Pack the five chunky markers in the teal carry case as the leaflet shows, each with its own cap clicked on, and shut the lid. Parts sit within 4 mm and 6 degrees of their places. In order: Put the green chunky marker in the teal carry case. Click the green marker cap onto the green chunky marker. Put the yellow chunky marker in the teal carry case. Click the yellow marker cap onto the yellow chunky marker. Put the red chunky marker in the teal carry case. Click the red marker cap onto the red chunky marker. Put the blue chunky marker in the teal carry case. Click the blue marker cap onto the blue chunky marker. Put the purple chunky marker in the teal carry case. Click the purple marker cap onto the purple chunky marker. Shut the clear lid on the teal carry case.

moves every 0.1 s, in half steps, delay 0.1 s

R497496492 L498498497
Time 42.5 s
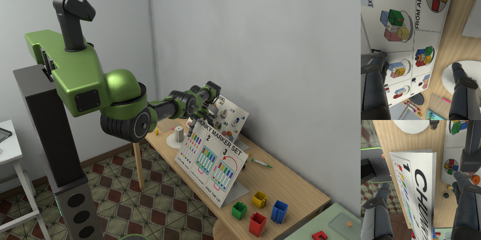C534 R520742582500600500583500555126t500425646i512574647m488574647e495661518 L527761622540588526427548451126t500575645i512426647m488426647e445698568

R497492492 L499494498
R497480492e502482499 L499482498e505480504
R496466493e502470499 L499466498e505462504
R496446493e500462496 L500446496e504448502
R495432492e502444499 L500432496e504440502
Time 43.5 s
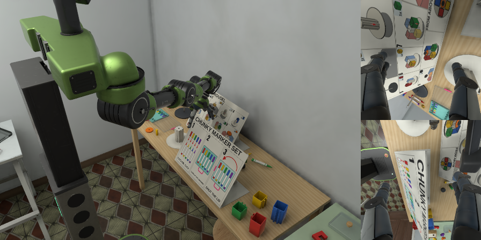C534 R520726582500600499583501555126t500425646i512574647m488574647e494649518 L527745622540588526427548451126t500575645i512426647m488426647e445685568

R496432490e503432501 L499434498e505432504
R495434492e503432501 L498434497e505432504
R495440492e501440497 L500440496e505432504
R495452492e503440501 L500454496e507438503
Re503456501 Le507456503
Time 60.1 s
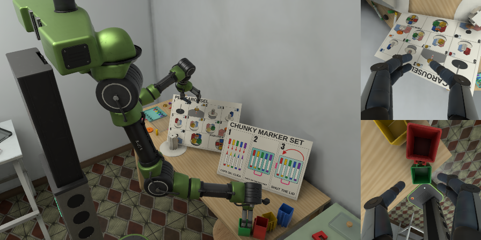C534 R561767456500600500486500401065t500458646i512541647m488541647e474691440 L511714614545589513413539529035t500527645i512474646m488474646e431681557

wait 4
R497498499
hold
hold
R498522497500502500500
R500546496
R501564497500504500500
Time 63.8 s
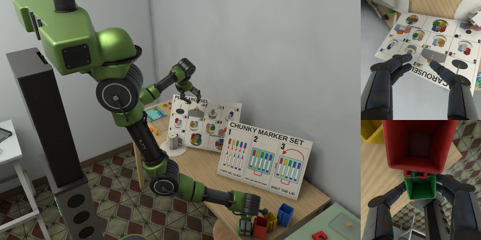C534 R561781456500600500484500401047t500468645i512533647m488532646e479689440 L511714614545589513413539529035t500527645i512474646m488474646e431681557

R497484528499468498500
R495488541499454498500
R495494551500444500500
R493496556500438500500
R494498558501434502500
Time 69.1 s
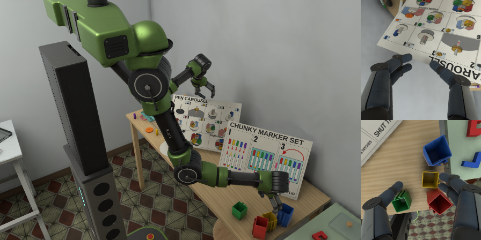C534 R589761471521597511545501411073t500454646i512545647m488544647e500689453 L533715628544589513413539529035t500527645i512474646m488474646e452681571

hold
hold
hold
hold
R505514478503506493500
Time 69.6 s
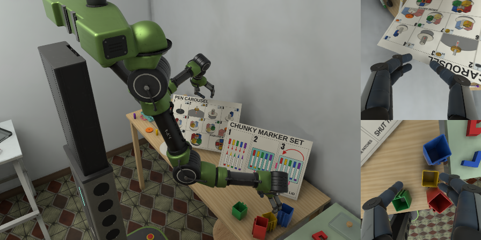C534 R588761470522597512545501411073t500454646i512545647m488544647e499689453 L532714628545589513413539530035t500527645i512474646m488474646e452681571

R506528458506512487500
R505544452507514486500
R504548462505512490500
R502536477
R501520490
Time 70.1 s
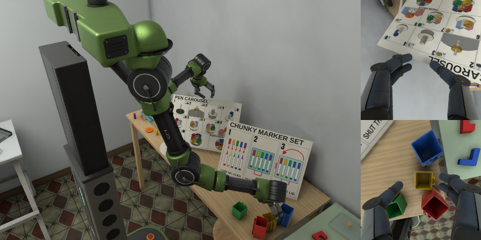C534 R589766464528595513540501408073t500454646i512545647m488544647e498690451 L532714628545589513413539530035t500527645i512474646m488474646e452681571

hold
R498502501499500498500
hold
hold
R496518498499504498500
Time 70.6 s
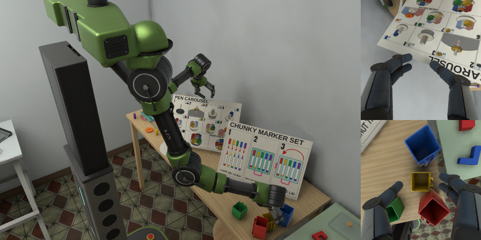C534 R590769463529595513538501408073t500454646i512545647m488544647e499689451 L532714628545589513413539530035t500527645i512474646m488474646e452681571

R496540498501506497500
R496558498501508497500
R499560498
R497550499
R497536499
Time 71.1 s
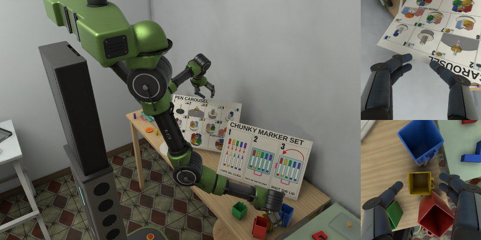C534 R590776463531594512535500406073t500454646i512545647m488544647e500689450 L532714628545589513413539530035t500527645i512474646m488474646e452681571

R497520499
hold
hold
hold
hold
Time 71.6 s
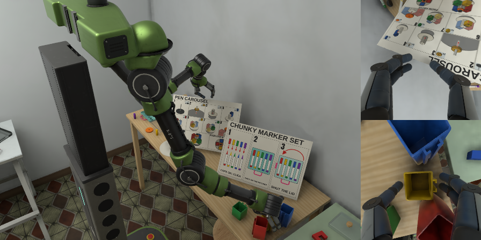C534 R590781463531594512535500406073t500454646i512545647m488544647e503688450 L532714628545589513413539530035t500527645i512474646m488474646e452681571

hold
hold
R498498501
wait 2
R498498501t500505500i500495500m500495500
hold
Ri500495500m500495500
Rt500505500i500495500m500495500
Rt500505500i500495500m500495500
Rt500505500i500495500m500495500
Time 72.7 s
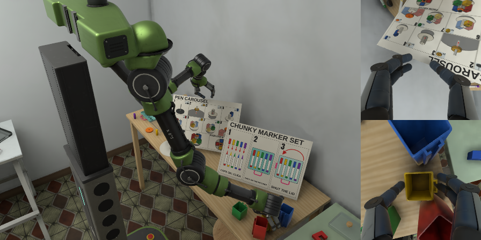C534 R590781463531594512535500406063t500459646i512539647m488539647e503688450 L532714628545589513413539530035t500527645i512474646m488474646e452681571

Rt500505500i500495500m500495500
Rt500505500i500495500m500495500
Rt500501500i500499500m500499500
Rt500504499i500497500m500497500
Rt500508498i500494499m500494499
Rt500511498i500492499m500492499
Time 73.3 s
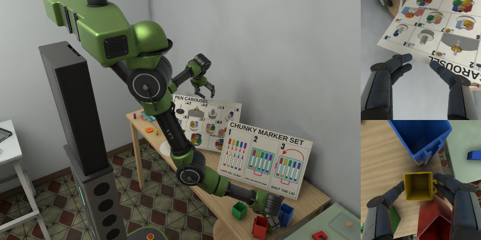C534 R590781463531594512535500406053t500464646i512535647m488534647e503688450 L532714628545589513413539530035t500527645i512474646m488474646e452681571

hold
Rt500510498i500491498m500491498
hold
hold
R498478497
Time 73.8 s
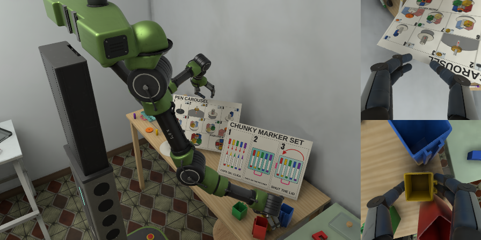C534 R590781463531594512535500406051t500465645i512533646m488534646e503688450 L532714628545589513413539530035t500527645i512474646m488474646e452681571

R498458497497500499500
R497438502497498499500
R493434514497494499500
R488448544500484500500
R483468573500474500500
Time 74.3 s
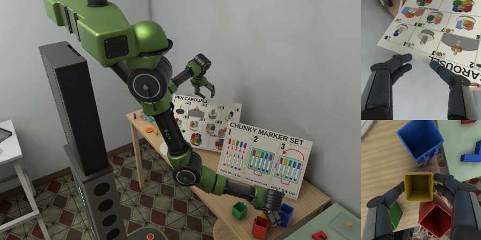C534 R590774463531594511536499407051t500465645i512533646m488534646e499689451 L532714628545589513413539530035t500527645i512474646m488474646e452681571

R482484595500466500500
R483494603500460500500
R488496600500458500500
R492500591501460502500
R497512569503466501500
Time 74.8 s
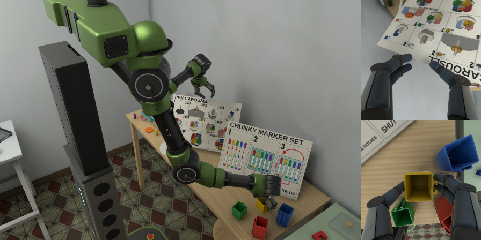C534 R587770480528595517555499416051t500465645i512533646m488534646e499689454 L532714628545589513413539530035t500527645i512474646m488474646e452681571

R497526547503476501500
R499538524
R498542511500494500500
R498536504
R498530501
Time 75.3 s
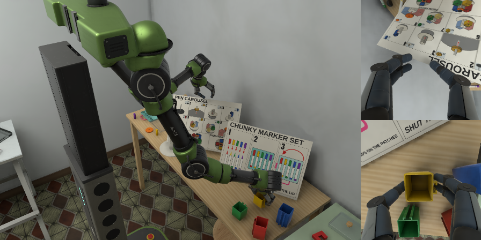C534 R587775489525594522567500426051t500465645i512533646m488534646e506687457 L532714628545589513413539530035t500527645i512474646m488474646e452681571

hold
R497508499
R497502499
hold
hold
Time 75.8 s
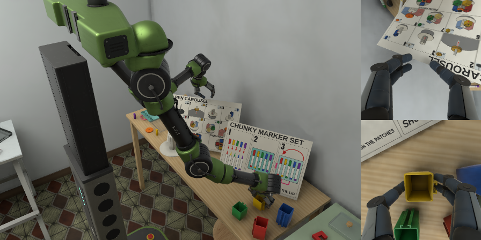C534 R587780490525595522568499426051t500465645i512533646m488534646e509686457 L532714628545589513413539530035t500527645i512474646m488474646e452681571

hold
R497496499t500508499i500495499m500494499
R497494499t500503500i500498500m500498500
Rt500499500i500501500m500501500
R497492499t500498500i500502500m500502500
R499472498t500497500i500503500m500503500
R500446493500504500500t500496500i500504500m500504500
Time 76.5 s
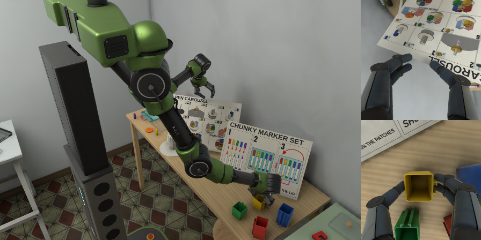C534 R587779490524595522568499426054t500464645i512535646m488535646e508686457 L532714628545589513413539530035t500527645i512474646m488474646e452681571

R501422464494524506500t500491500i500509500m500509500
R502412432491546513500
R498416404489566519500i500506500
R492426391489578524500
R483442388490584525500
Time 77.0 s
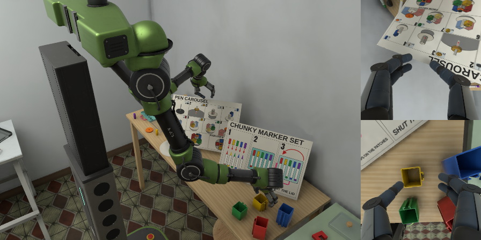C534 R587768484524596516557499418071t500455645i512543646m488543646e500689455 L532714628545589513413539530035t500527645i512474646m488474646e452681571

R476454392493586526500
R469468399495586525500
R463478409496584524500
R459490422500576522500
R462498437502566518500
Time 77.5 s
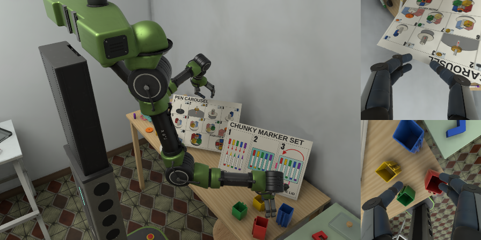C534 R583758461509600500499500400073t500454645i512544646m488545646e492691452 L532714628545589513413539530035t500527645i512474646m488474646e452681571

R469516456503550512500
R480530472503534508500
R489530486
hold
hold
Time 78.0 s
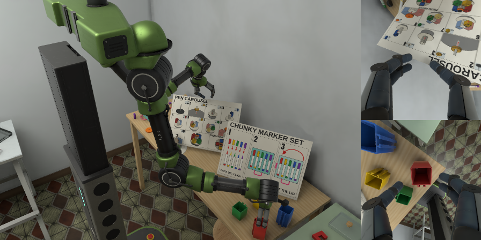C534 R577761452500600500466500406073t500454645i512544646m488545646e487692451 L532714628545589513413539530035t500527645i512474646m488474646e452681571

hold
hold
R497520499500502500500
R497538499500504500500
R498554501
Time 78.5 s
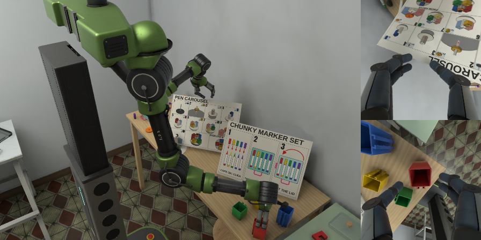C534 R577763452500600500465500406073t500454645i512544646m488545646e487692451 L532714628545589513413539530035t500527645i512474646m488474646e452681571

R500556500
R499546498
R497534499
R497520499
hold
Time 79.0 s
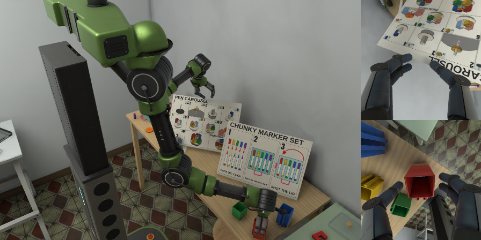C534 R577773451500600500464500407073t500454645i512544646m488545646e489691451 L532714628545589513413539530035t500527645i512474646m488474646e452681571

hold
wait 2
Rt500505500i500495500m500495500
hold
Rt500505500i500495500m500495500
Rt500505500i500495500m500495500
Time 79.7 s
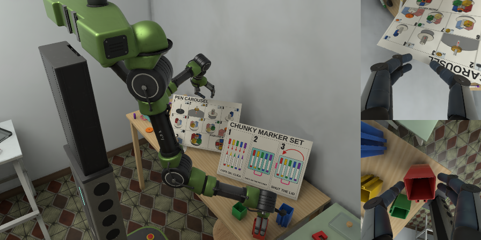C534 R577774452500600500463500407065t500458645i512541646m488541646e490691451 L532714628545589513413539530035t500527645i512474646m488474646e452681571

Rt500505500i500495500m500495500
Rt500505500i500495500m500495500
Rt500505500i500495500m500495500
Rt500505500i500495500m500495500
Rt500505500i500495500m500495500
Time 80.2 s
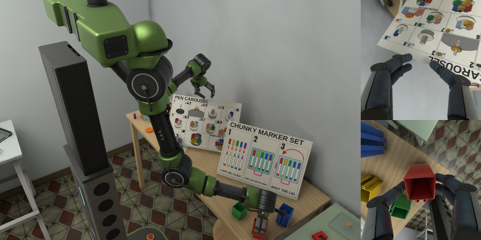C534 R577774452500600500463500407052t500465645i512534647m488534646e490691451 L532714628545589513413539530035t500527645i512474646m488474646e452681571

Rt500499500i500500501m500495500
Rt500502500i500498500m500499500
Rt500507499i500495499m500497499
Rt500511498i500492498m500494499
Rt500511498m500493499
Rt500511498i500492499m500492499
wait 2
R498492501500506500500
R498488504500516500500
